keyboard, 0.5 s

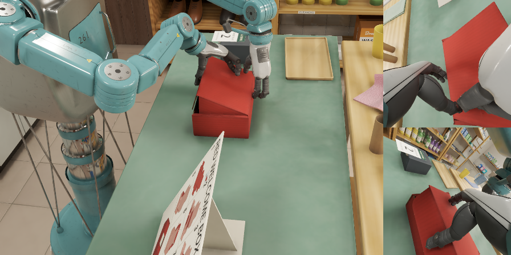R 19 724 1151, 3 100 1, 91 -4 41, 96, tips 21 -12 121, 19 110 122, 4 110 124. L 121 745 1145, -19 88 44, -27 -47 84, 73, tips 15 -3 125, 22 -90 126, 4 -90 125. Base. Camera 1690, -5 62 78, 100 7 0

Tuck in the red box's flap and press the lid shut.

R> a31 r6 w6 k1 j3 thumb 0 -4 0 index 0 -2 1 middle 0 -1 0 L> a1 s1 k1 l1 index -1 -1 0
